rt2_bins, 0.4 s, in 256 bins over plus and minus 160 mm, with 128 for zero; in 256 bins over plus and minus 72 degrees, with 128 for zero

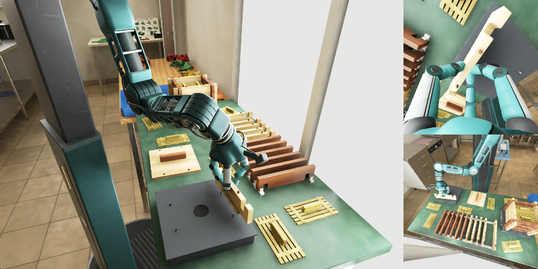R 125 -442 112, 1 -1 -100, -93 36 -2, 8, tips 0 -20 152, 7 4 148, -7 4 148. Base. Camera -263 -769 562, 58 64 -50, 73 -68 -2

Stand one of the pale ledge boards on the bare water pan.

0 122 125 123 129 129 121 255 128 128 128 128 128 128 128 128 128 128 128 128
